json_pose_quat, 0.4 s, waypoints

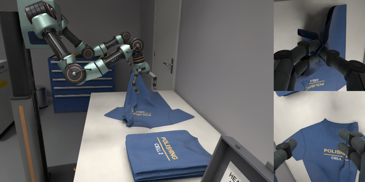R 563 -348 251, 25 -3 -97, -93 28 -25, 68, tips 0 -46 146, 12 40 150, -12 39 148. L 651 260 273, 29 -3 -96, 92 -28 29, 0, tips 0 8 146, 12 -6 146, -12 -5 147. Base. Camera 252 -1296 559, 25 92 -31, 97 -26 2
{"right": {"position": [0.563, -0.348, 0.251], "rotation": [0.093, -0.594, 0.794, -0.086], "gripper": 0.068, "thumb": [0.000, -0.046, 0.146], "index": [0.012, 0.040, 0.150], "middle": [-0.012, 0.039, 0.148]}, "left": {"position": [0.651, 0.260, 0.273], "rotation": [0.101, 0.791, 0.594, 0.109], "gripper": 0.000, "thumb": [0.000, 0.008, 0.146], "index": [0.012, -0.006, 0.146], "middle": [-0.012, -0.005, 0.147]}, "base": [0.000, 0.000, 0.000]}

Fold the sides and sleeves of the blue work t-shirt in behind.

{"right": {"position": [0.532, -0.317, 0.213], "rotation": [0.063, -0.597, 0.797, -0.061], "gripper": 0.083, "thumb": [0.000, -0.052, 0.145], "index": [0.012, 0.050, 0.147], "middle": [-0.012, 0.047, 0.146]}, "left": {"thumb": [0.000, -0.020, 0.128], "index": [0.012, 0.015, 0.135], "middle": [-0.012, 0.017, 0.134]}}
